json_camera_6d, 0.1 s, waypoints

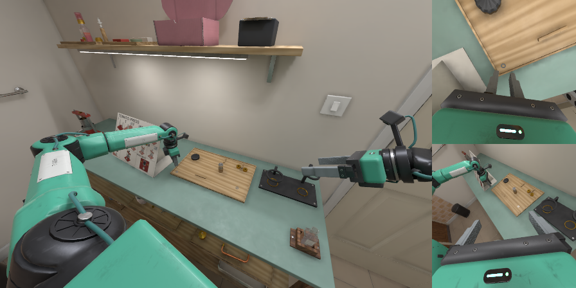R 270 58 386, -59 14 79, 78 -13 61, 110. L -235 105 830, 0 81 59, 50 51 -70, 24. Base. Camera 658, 0 -81 -58
{"right": {"position": [0.270, 0.058, 0.386], "rotation": [-0.190, -0.981, 0.032, 0.781, -0.132, 0.610], "gripper": 0.110}, "left": {"position": [-0.235, 0.105, 0.830], "rotation": [0.866, -0.296, 0.402, 0.499, 0.512, -0.699], "gripper": 0.024}, "base": [0.000, 0.000, 0.000]}

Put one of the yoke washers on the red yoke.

{"right": {"position": [0.270, 0.058, 0.386], "rotation": [-0.190, -0.981, 0.030, 0.781, -0.132, 0.611], "gripper": 0.110}, "left": {"position": [-0.234, 0.133, 0.849], "rotation": [0.921, -0.230, 0.313, 0.388, 0.537, -0.749], "gripper": 0.024}, "base": [0.000, 0.000, 0.000]}
